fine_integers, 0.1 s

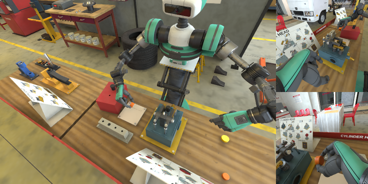R 572 -114 988, -1 72 -69, 100 4 3, 14, tips 15 27 124, 15 67 125, 6 45 63, -10 43 56, -22 42 51. L 491 348 1040, -35 -42 -84, -77 64 0, 29, tips 15 -16 124, 15 -77 125, 6 -44 74, -10 -40 66, -21 -39 59. Base. Camera 963 234 1647, -55 -40 -73, -49 86 -10
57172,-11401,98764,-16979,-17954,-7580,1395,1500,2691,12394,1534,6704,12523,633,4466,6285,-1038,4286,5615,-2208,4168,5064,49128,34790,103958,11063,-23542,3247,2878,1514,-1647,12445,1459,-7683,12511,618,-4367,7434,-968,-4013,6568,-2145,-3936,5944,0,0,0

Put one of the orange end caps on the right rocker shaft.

57130,-7477,98829,-16205,-16739,-8638,25,1601,4019,12044,1762,5306,12117,633,4469,6278,-1072,4234,5594,-2172,4167,5054,49128,34785,103961,11062,-23540,3252,2856,1498,-1593,12443,1378,-7731,12511,616,-4377,7454,-971,-4003,6566,-2105,-3942,5926,19,-18,-2
